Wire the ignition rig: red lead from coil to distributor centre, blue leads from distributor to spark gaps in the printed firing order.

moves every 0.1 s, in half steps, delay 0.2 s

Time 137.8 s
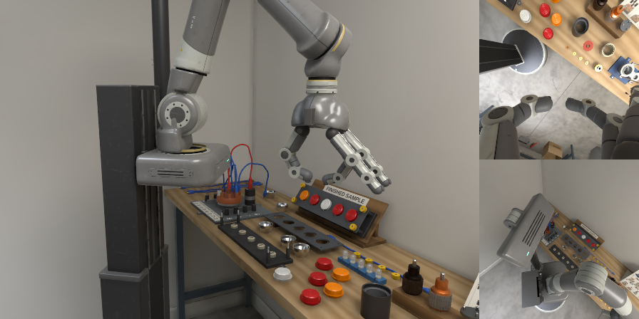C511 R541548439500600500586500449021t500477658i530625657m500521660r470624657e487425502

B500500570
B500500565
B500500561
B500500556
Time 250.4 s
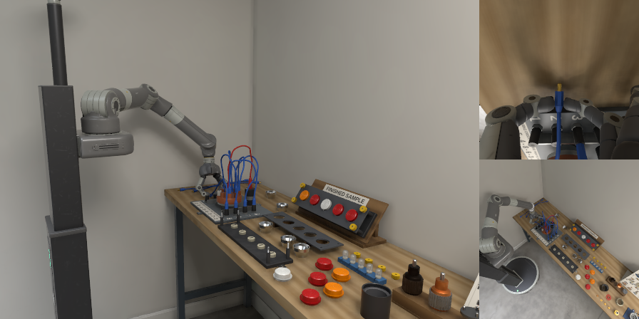C511 R463640725506598482594500534013t500481658i530625657m500517660r470625657e385511711

Rt500513491i500493506m500478485r500493506
Rt500518488i500493506m500471480r500493506
Ri500492506m500473482r500492506
R498488498500498498500t500518490i500492506m500472482r500492506
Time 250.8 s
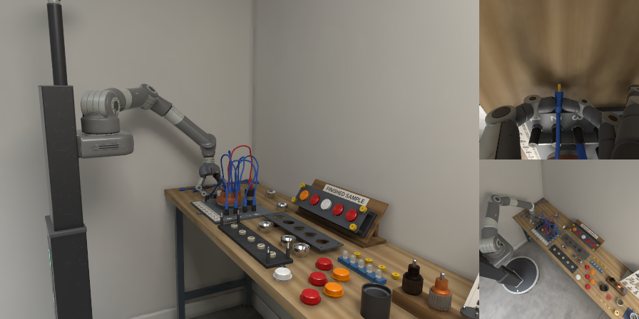C511 R463640725506598482594500534008t500482656i530621661m500514658r470620661e385511711

R495472497499492496500i500492506r500492506
R489450494497484493500i500492505r500492505
R486434489494476489500i500492505r500492505
R484434480491468482500i500492505r500492505
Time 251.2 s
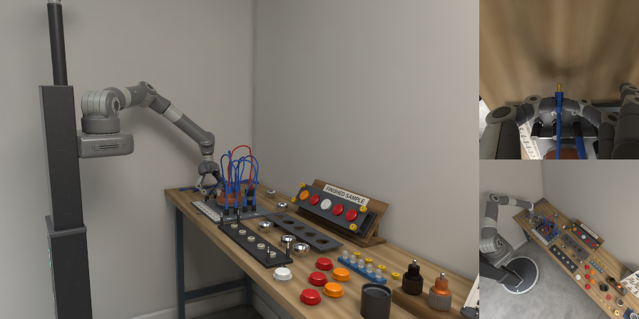C511 R462636724509598482592498538007t500483656i530611668m500514658r470611668e383508711

R482442470488456477500i500492505r500492505
R483448462487450475500e414452491
R485450460487450475500e417458488
R490456457487450475500
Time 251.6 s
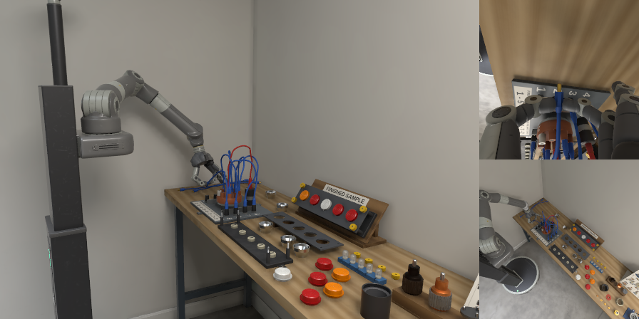C511 R459624720525595481580490559007t500483656i530603673m500514659r470603673e369495710

R499460455487448475500
R509466453487450475500
R520470451487450475500
R526472450487450475500
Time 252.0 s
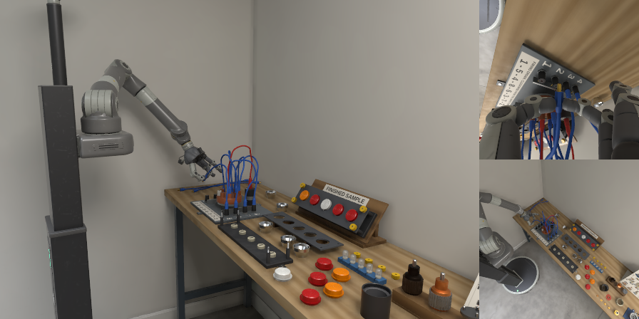C511 R458613711549586488548484586007t500483656i530600675m500514659r470599675e356483706

R531474449489450473500e555460482
R539478449491452474500
R551488451489452475500
R562500457490454478500
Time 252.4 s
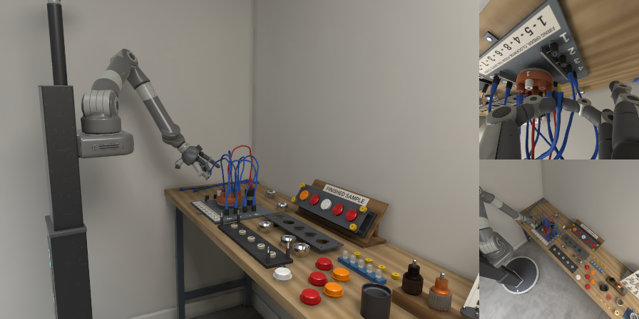C511 R464606699568573506504488599007t500483656i530600675m500514659r470599675e364471701

R568516465491462482500
R562528474495474487500
R544534486
R523526496500496498500
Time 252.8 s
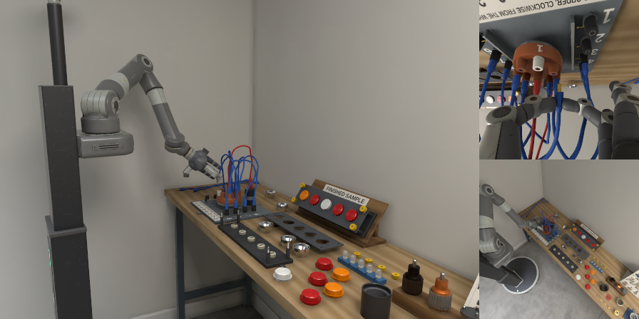C511 R478607690574563523472498596007t500483656i530600675m500514659r470599675e382477702

R510512500
hold
hold
hold
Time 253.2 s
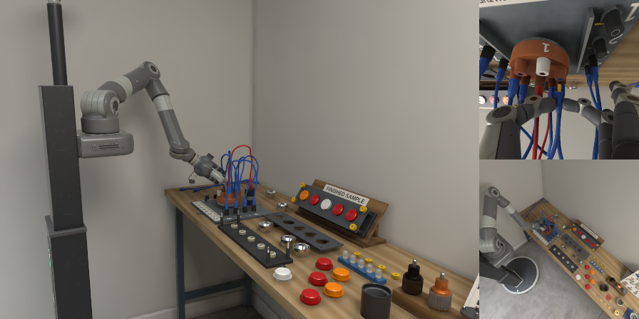C511 R482612689574562526468498595007t500483656i530600675m500514659r470599675e389485704

hold
R496504499
R494510499
R496512499
R500510500
R504506501
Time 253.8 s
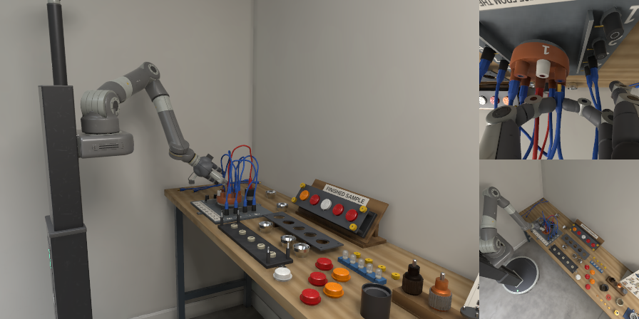C511 R482612689574562526468498595007t500483656i530600675m500514659r470599675e389486704

R506504501
R500504500
R493504496t500518490m500470481
R489506496
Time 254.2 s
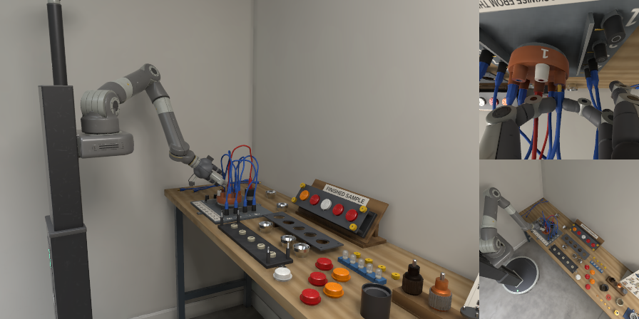C511 R482614690574562526468498595007t500483656i530600675m500514659r470599675e390488705

R487508495
R487512495
R489516496
R493516496
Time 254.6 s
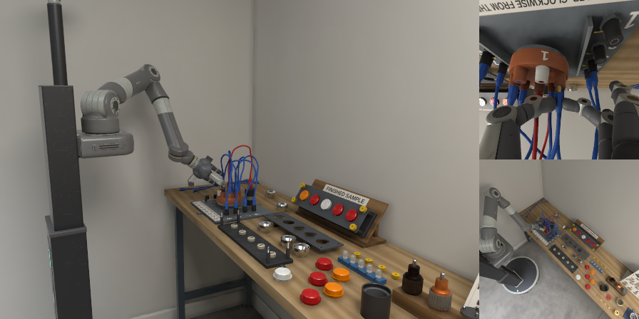C511 R481614689574561526468498595008t500483657i530600675m500514659r470599675e389488705

R496518497
R498524500
R498524500
R496520499
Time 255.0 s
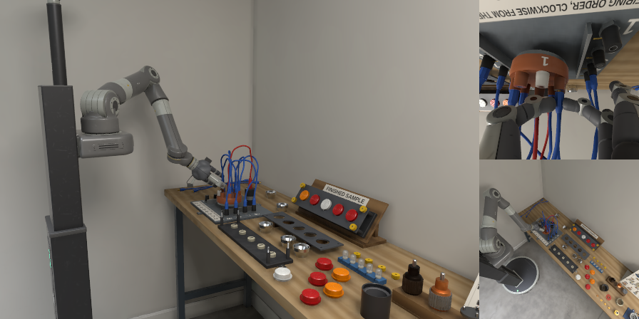C511 R480616689575561526468498595008t500483657i530600675m500514660r470599675e389491706

hold
hold
R500510500t500509495m500483491
R500502500t500501500m500499500
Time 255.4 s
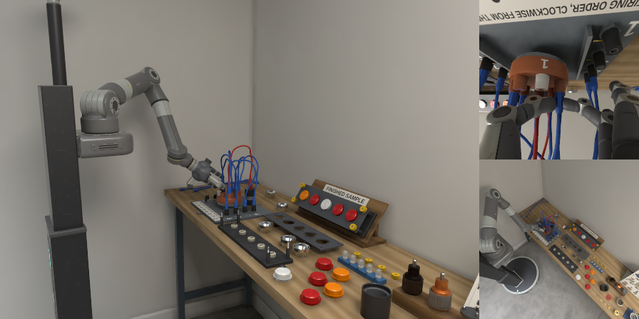C511 R480617689575561526468498595008t500483657i530600675m500515659r470599675e389491706

R500500500t500498500m500501500
R498498500t500497500m500502500
R493492496m500502500
R485486495
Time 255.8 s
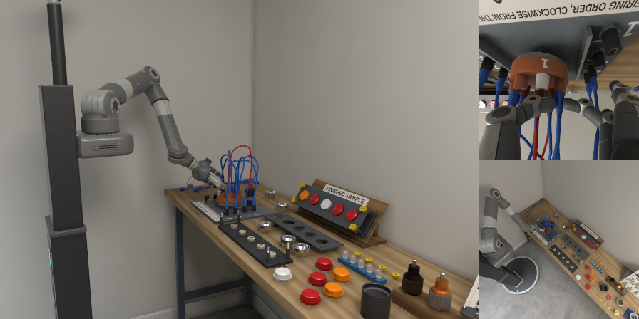C511 R480617689574562526468498595012t500481657i530600675m500516660r470599675e389490706

R477480491
R469474492500500502500t500498500i500507496m500503500r500507496
R453468499495504515500t500497501i500514491r500514491
R439466508490508529500i500519487r500519487
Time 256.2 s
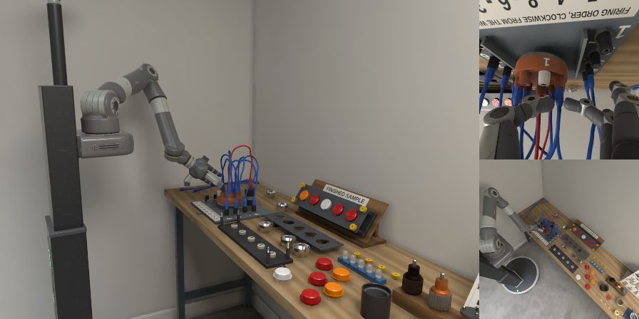C511 R476613687574562526468498595015t500480657i530600675m500518660r470599675e387488705

R436472522487510536500i500517488r500517488
R438480535486512540500i500512491r500512491
R444486544488516540500r500507494
R453492550493526537500i500503497
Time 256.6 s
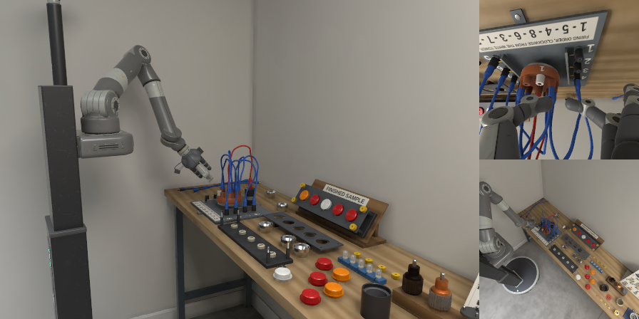C511 R463607690560578517474499597020t500477658i530620661m500521660r470620661e381468697

R460500555495534536500r500502498
R466506560497542534500i500502498r500504496
R471508564502550533500i500504496
R471510564504556529500
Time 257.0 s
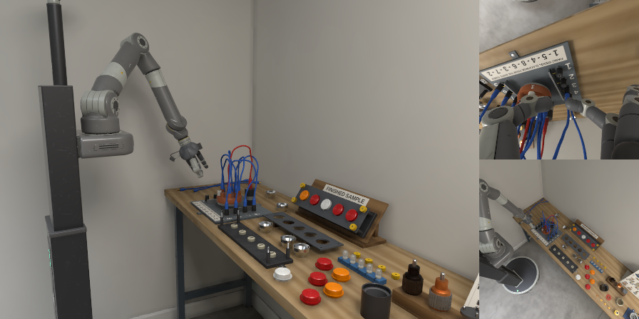C511 R452607701539592502496500600020t500477658i530621660m500521660r470621660e381455688

R473510564505558525500
R478512561506558520500
R485514556509558514500
R490516551510560510500
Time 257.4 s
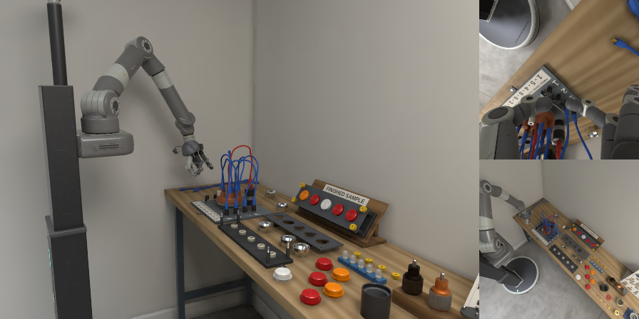C511 R445609715518598492538500592020t500477658i530622660m500521660r470622660e385459690

R493516547509560508500e496540528
R493518547509560508500e493540527
R492520549509560506500i500505496e497538524
R495520546507558504500e495538524
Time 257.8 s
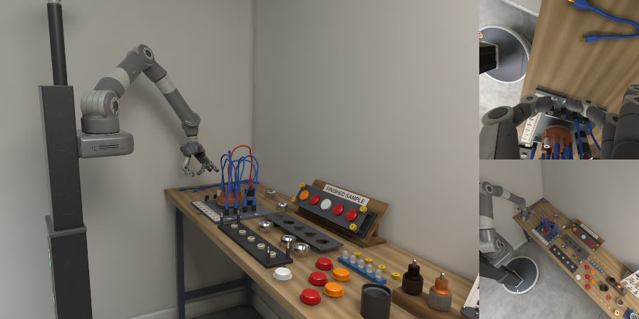C511 R443613726507599493576499565020t500477658i530622660m500521660r470622660e385467696

R497520544505558503500i500503497
R497522546505560503500
R495522548506560501500i500499501
R495524548506560499500
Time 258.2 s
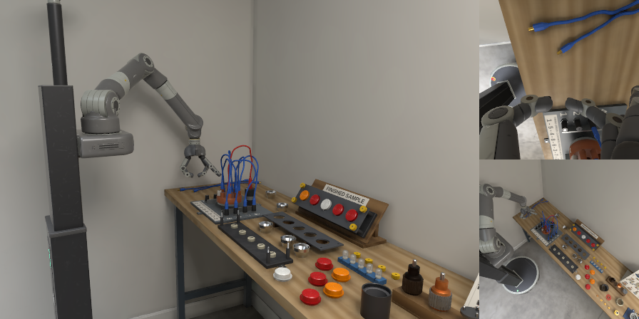C511 R442617735502600495596500529020t500477658i530625656m500521660r470622660e383476702

R497524546504560499500
R497526544504560499500
R499530545504558499500
R497540544504552499500
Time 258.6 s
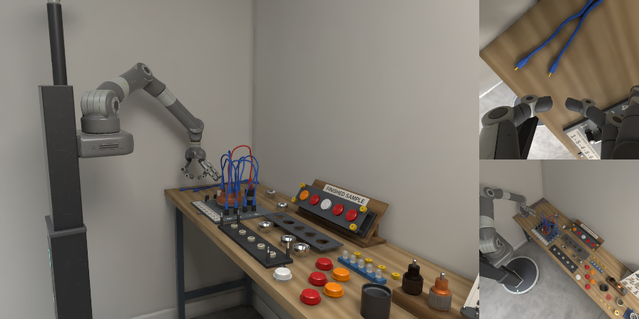C511 R440623747499600498597500477020t500477658i530625657m500521660r470622660e380487707

R498548542502544498500
R498550532502530498500
R498546520502514498500
R498528510502506500500
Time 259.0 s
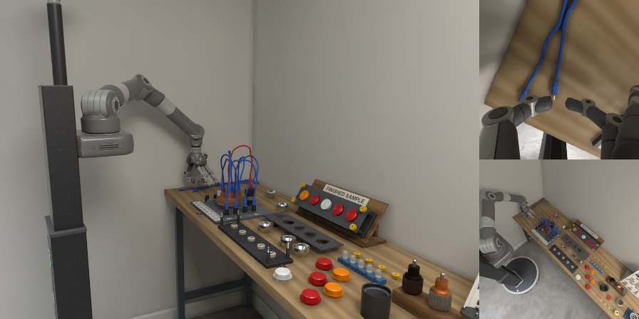C511 R440632757500600499582500442020t500477658i530624657m500521660r470622660e378500710

hold
hold
hold
hold
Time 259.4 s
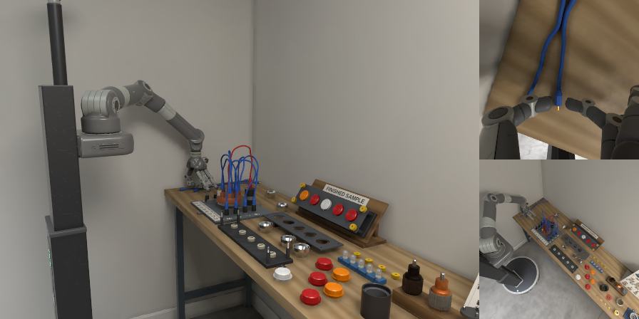C511 R439637759499600500579500439020t500477658i530624657m500521660r470622660e379507711

R502512498500498498500
R502522498e497522504
R502526500
R500524502
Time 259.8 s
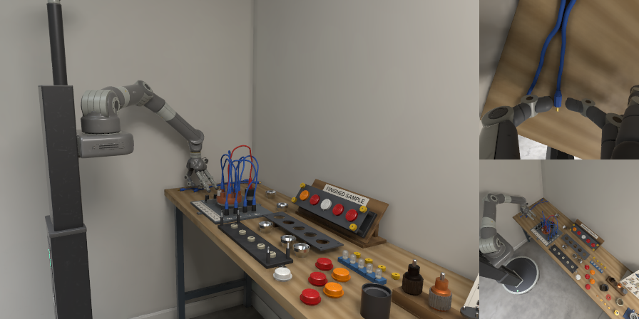C511 R440639759500600500579500439020t500477658i530624657m500521660r470622660e379507711

R500520500
R500516498t500504500m500496500r500503497
Rt500505500m500495500
R499508496
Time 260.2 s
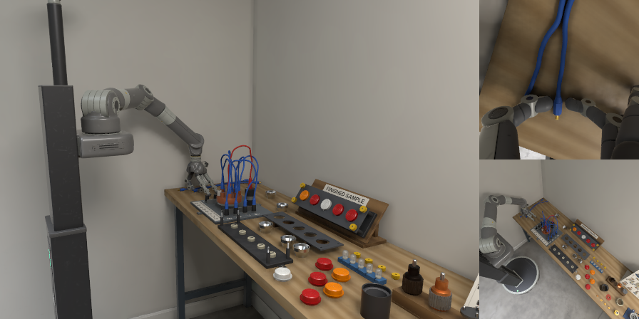C511 R440643759500600500580500439020t500477658i530624657m500520660r470622660e379512712

Rt500504500m500495500
Rt500498501m500499501
Rt500505497i500497502m500490495r500502498
Rt500512493i500494505m500479487r500498501
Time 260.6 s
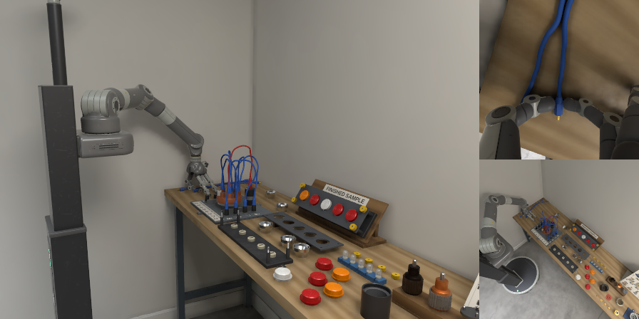C511 R440643759501600500580500439012t500481657i530624657m500516660r470621660e379512712

R498504498t500518489i500493506m500472480r500495504
R498488498i500492506m500474482r500492507
R496468499t500518490i500492506m500473482r500491507
R498442498i500492506r500493505
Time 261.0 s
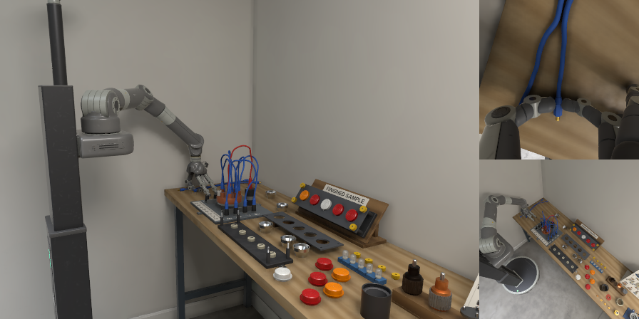C511 R440643759501600500580499439008t500482656i530619662m500513658r470618663e379512712

R501422494500500500500i500492505
R505410476493500493500i500492505m500472482r500496503
R509406453487500483500i500492505r500496503
R514416429482500476500i500492505r500497502e422450491
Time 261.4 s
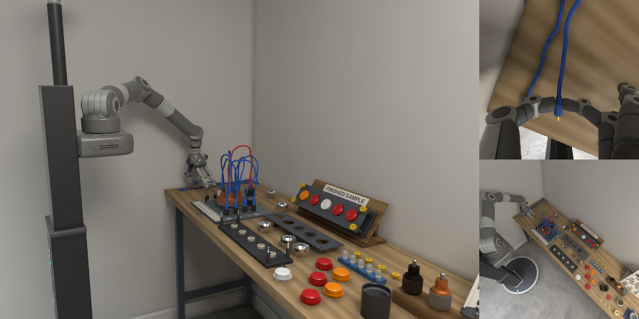C511 R440630757502600500580498439007t500483656i530609669m500514658r470610669e377502711

R520432412484502470500i500492504r500499500e410466490
R523448403493506462500
R525456403503510454500r500499500
R523460407512514449500i500497501r500495503
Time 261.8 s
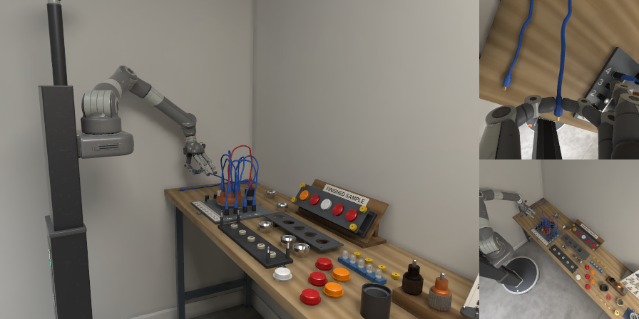C511 R444613741521597490576477439007t500483656i530599675m500514659r470606671e361490709

R522460411519516447500
R523460413521520445500r500495503
R523462413523522445500
R526470411523526447500
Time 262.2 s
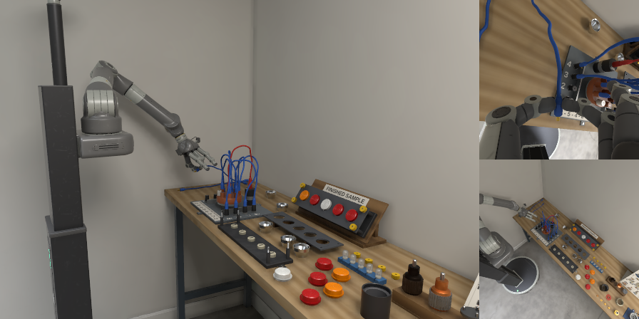C511 R450604721554584496557460428007t500483656i530595676m500514659r470602673e339485703

R528480410524528450500
R532486411528528451500
R535494405529528455500e480580508
R536500411530522463500e513558519
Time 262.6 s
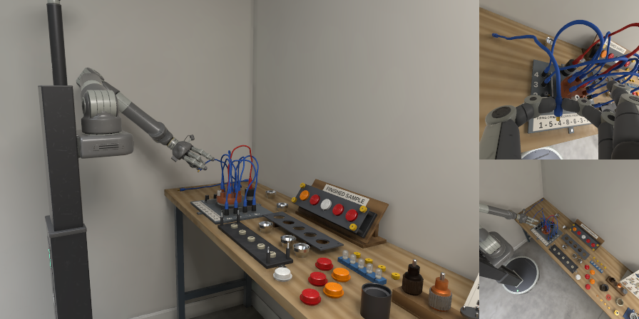C511 R456597702581559496525459412007t500483656i530595676m500514659r470601674e324493700

R533504425529514469500e546530527
R533510435530510473500e559532530
R547522440536510473500e557574530
R560536443538510471500e571602531
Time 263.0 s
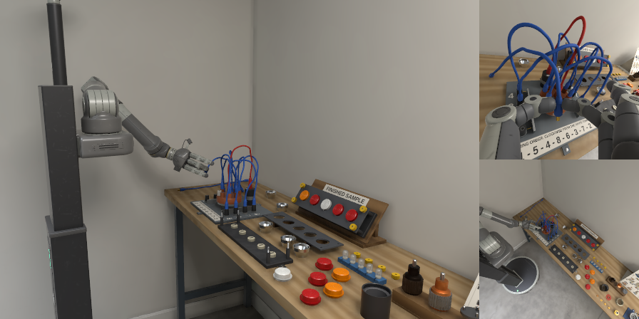C511 R463596685592539494504475403007t500483656i530595676m500514659r470600674e327503704

R565548458527506479500e575600523
R564552476512502490500e569580514
R549546489e551552508
R533534496502500500500e536534503
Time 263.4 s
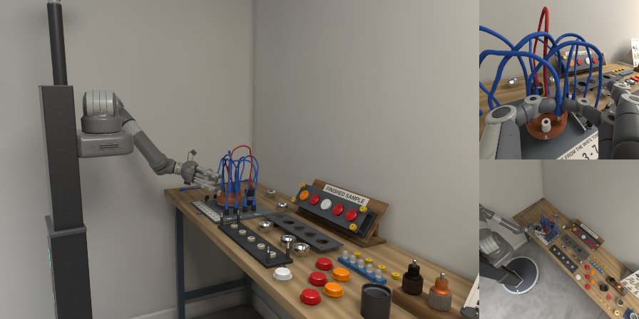C511 R477605673598521495495500400007t500483656i530595676m500514659r470600674e342522710

R518518500e518516502
Re502504500
Rt500518489m500471480
hold
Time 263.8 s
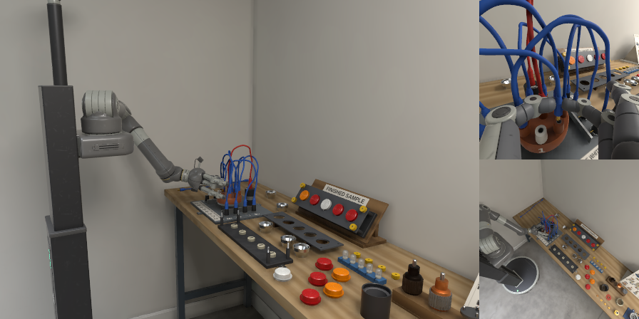C511 R483611672598520495495502400007t500483656i530595676m500514659r470600674e351531711

hold
hold
hold
R500502498
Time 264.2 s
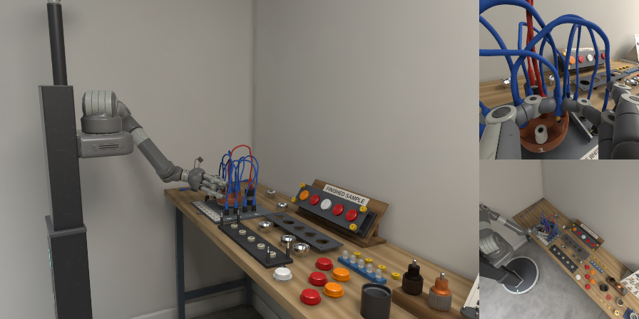C511 R483611672598521495495501400007t500483656i530595676m500514658r470600674e351531711

R498504498
R498508498
R500508500
R504506499
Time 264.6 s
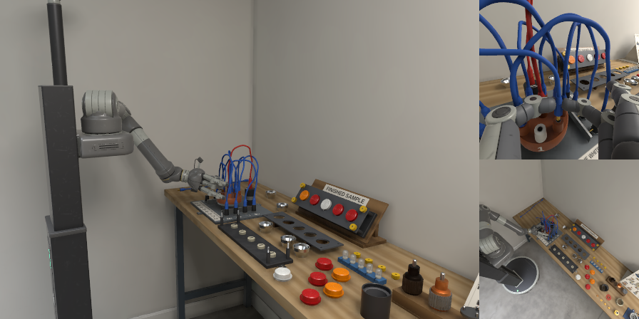C511 R483612672598521495495501400007t500483656i530595676m500514658r470600674e351532711

R506506499
R500506500
R494506501
R492506500
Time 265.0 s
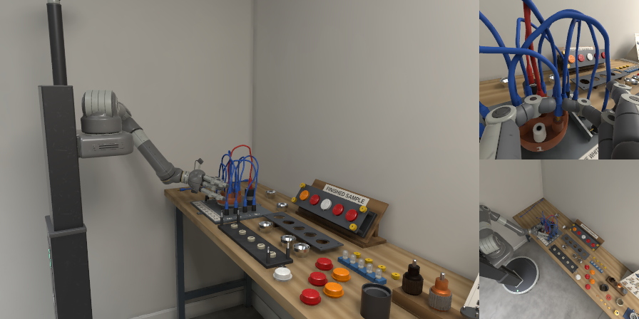C511 R483613672598521495495501400007t500483656i530595676m500514658r470600674e351533711

R489508502
R489510502
R492512500
R494514501
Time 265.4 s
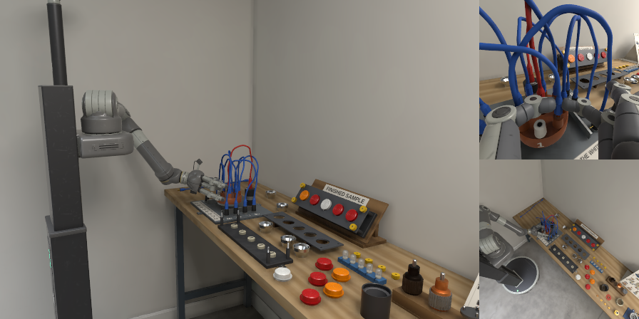C511 R482613672598520495495501400007t500483656i530595676m500514659r470600674e350533711

R496512501
R496514501
R496514501
R496516501
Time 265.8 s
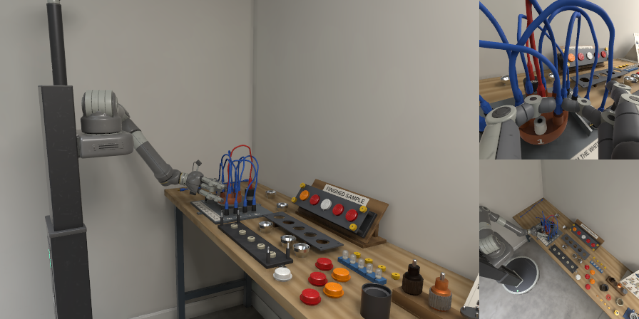C511 R481615672598520495495501400007t500483656i530595676m500513659r470600674e350534710

R496520501
R498522502
R498520502
hold
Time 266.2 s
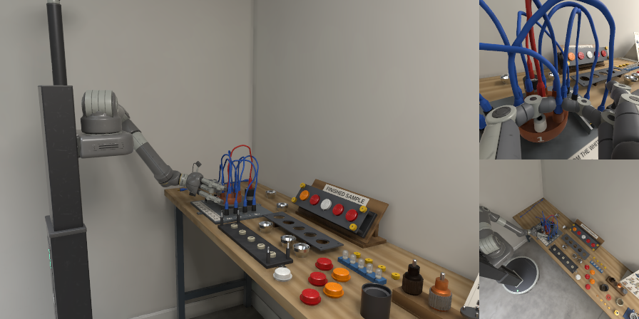C511 R481616672598520495495501400007t500483656i530595676m500514658r470600674e350535710

hold
R500510500t500510495m500484491
R500502500t500500501m500499500
R500500500t500498500m500501500
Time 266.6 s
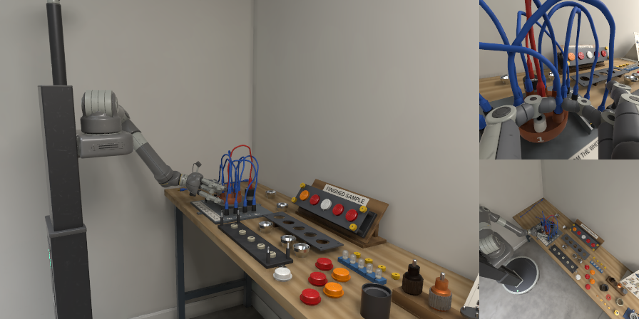C511 R481616672598520495495501400007t500483656i530595676m500513659r470600674e350536710

R498498500t500497500m500502500
R492494500
R482490500
R471486500t500500499
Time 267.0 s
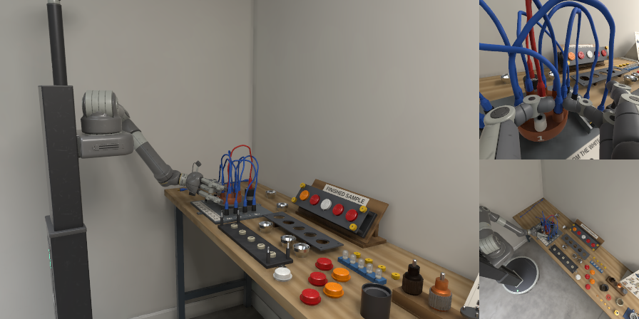C511 R481616672598521495495501400013t500480657i530595676m500516659r470600674e349535710

R463482503500500502500t500498500i500512494m500504500r500510494
R457472512499496514500t500497501i500520489r500514491
R453464519500492529500i500520488m500504501r500514491
R455466522499492535500i500516489r500512491e506366499
